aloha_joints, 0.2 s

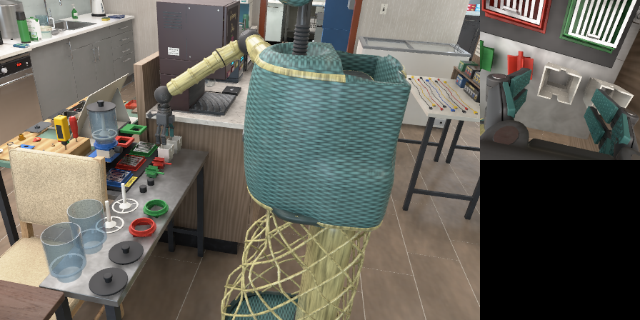R joints 114 73 36 99 -88 -58 29, 638 -595 118, 1 0 -100, -13 -99 0, 92. Torso joints 727. Base. Camera 126 1157 952, 6 -88 -46, -99 -10 4
[1.990, 1.273, 0.631, 1.724, -1.531, -1.018, 0.510, 0.82, 0.727, 0.000, 0.000, 0.000]

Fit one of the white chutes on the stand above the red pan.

[1.962, 1.250, 0.625, 1.702, -1.502, -1.003, 0.497, 0.82, 0.727, 0.000, 0.000, 0.000]
